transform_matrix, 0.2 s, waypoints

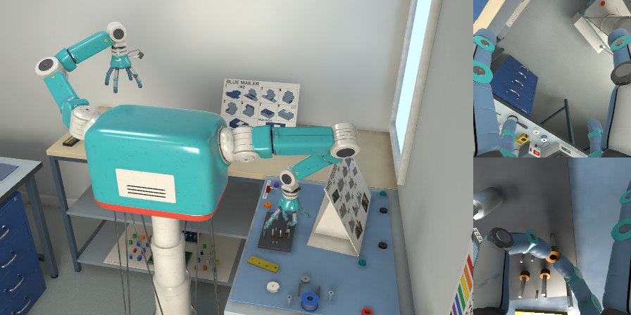R 211 -417 53, -1 1 -100, -81 -58 0, 8, tips 0 -11 111, 87 0 116, 0 11 111, -91 0 112. L 416 308 486, 0 0 -100, 0 -100 0, 126, tips 0 73 123, 73 0 123, 0 -73 123, -73 0 123. Base. Camera -1265 -546 1175, 85 19 -49, 22 -98 0
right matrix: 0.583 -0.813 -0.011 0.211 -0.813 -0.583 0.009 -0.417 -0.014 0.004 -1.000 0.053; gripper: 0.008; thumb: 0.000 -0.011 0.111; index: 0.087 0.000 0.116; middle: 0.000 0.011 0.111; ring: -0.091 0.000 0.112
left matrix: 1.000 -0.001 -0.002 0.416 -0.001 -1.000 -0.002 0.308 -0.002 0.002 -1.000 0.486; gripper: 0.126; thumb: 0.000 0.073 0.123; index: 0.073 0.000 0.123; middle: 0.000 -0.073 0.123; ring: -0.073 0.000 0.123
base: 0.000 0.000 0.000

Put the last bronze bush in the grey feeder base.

right matrix: 0.583 -0.812 -0.010 0.210 -0.812 -0.583 0.010 -0.417 -0.014 0.003 -1.000 0.047; gripper: 0.000; thumb: 0.000 -0.005 0.106; index: 0.090 0.000 0.113; middle: 0.000 0.001 0.104
left matrix: 1.000 -0.001 -0.002 0.416 -0.001 -1.000 -0.001 0.308 -0.002 0.001 -1.000 0.486
